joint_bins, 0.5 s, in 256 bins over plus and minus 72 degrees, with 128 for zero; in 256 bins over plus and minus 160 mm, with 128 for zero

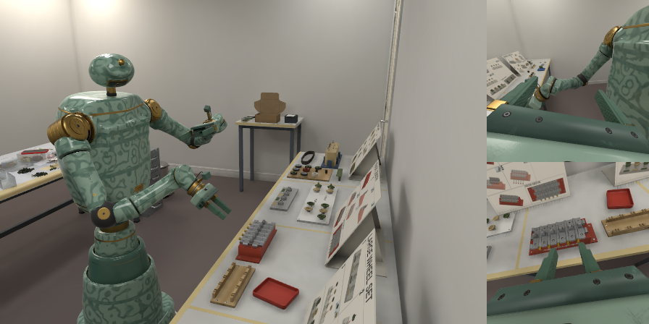R joints 34 14 -44 104 18 -91 -106, 576 -91 926, 80 1 -59, 1 -100 -1, 41. L joints 32 50 -19 125 -69 70 -87, 361 107 1157, -10 -99 -7, -96 11 -25, 110. Torso joints 342. Base. Camera 1032 -1188 1469, -32 90 -28, 94 33 -1

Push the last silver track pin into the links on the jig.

128 125 130 130 131 121 129 163 128 128 128 128 128 128 128 255 128 128 128 128
